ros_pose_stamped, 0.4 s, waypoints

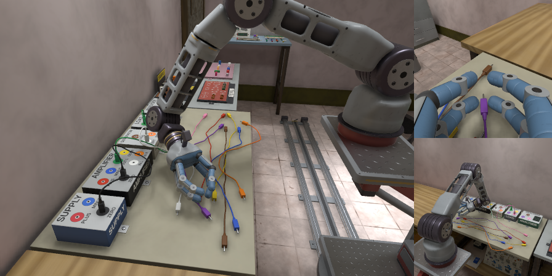R 719 262 68, -57 72 -40, 78 62 0, 12, tips 18 -14 147, 18 14 146, -18 14 146, -18 -14 147. Base. Camera 659 776 514, 9 -86 -49, -99 -11 2
pose: {position: {x: 0.7189, y: 0.2619, z: 0.0676}, orientation: {x: -0.365, y: -0.754, z: -0.238, w: 0.492}}
gripper: {position: 0.0117}
thumb: {thumb_x: 0.0184, thumb_y: -0.0141, thumb_z: 0.1468}
index: {index_x: 0.0184, index_y: 0.0136, index_z: 0.1463}
middle: {middle_x: -0.0184, middle_y: 0.0139, middle_z: 0.1464}
ring: {ring_x: -0.0184, ring_y: -0.0136, ring_z: 0.1466}
base: {forward: 0.0000, left: 0.0000, turn_left: 0.000}

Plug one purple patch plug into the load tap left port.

pose: {position: {x: 0.7225, y: 0.2602, z: 0.0264}, orientation: {x: -0.351, y: -0.760, z: -0.229, w: 0.496}}
gripper: {position: 0.0120}
thumb: {thumb_x: 0.0184, thumb_y: -0.0141, thumb_z: 0.1462}
index: {index_x: 0.0184, index_y: 0.0141, index_z: 0.1462}
middle: {middle_x: -0.0184, middle_y: 0.0136, middle_z: 0.1465}
ring: {ring_x: -0.0184, ring_y: -0.0139, ring_z: 0.1467}
base: {forward: 0.0000, left: -0.0001, turn_left: 0.000}
